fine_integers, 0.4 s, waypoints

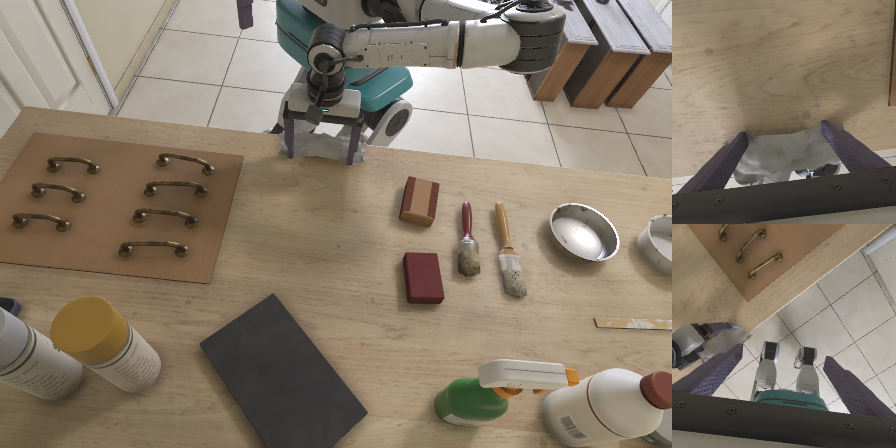R 366 69 250, 0 0 -100, 0 -100 0, 128. L 311 298 13, -4 -4 -100, 71 -71 0, 116. Camera 728 748 666, -41 -37 -83, -75 65 8
36553,6927,25035,-31398,10,-13,12800,31052,29769,1347,28806,11943,-795,11590

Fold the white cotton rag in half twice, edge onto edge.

36593,6986,25011,-31410,5,-2,12800,36205,35207,853,28985,12009,-380,11590
